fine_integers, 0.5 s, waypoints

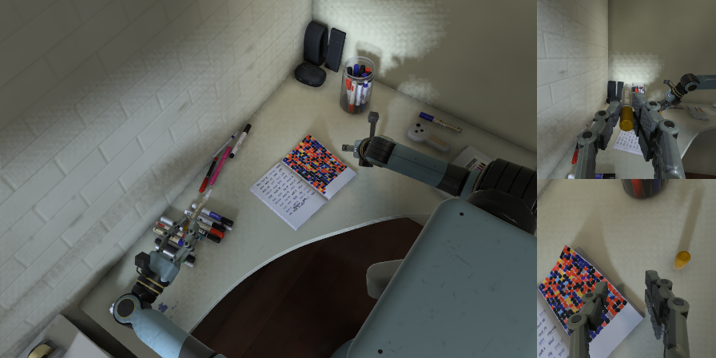R 434 -518 80, 50 -38 -78, -78 -58 -22, 46. L 574 18 303, 10 -98 14, -99 -11 0, 14. Camera 67 295 1314, 36 -40 -85, -81 -59 -6
43417,-51840,8031,25175,-13834,10025,4572,57431,1776,30336,11737,-10596,13569,1404

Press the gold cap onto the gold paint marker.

38327,-57848,8963,24720,-9688,10322,4572,57485,1733,30326,11760,-10593,13564,31
